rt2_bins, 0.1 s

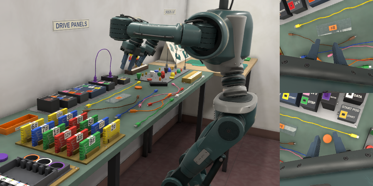R 505 -186 944, 43 22 -88, 48 -88 1, 34. L 448 77 973, 28 14 -95, -47 -85 -26, 34. Base. Camera -245 1430 1282, 40 -88 -28, -90 -42 4

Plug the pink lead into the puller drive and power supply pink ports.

0 120 121 126 121 139 146 176 123 129 124 135 138 119 176 128 128 128
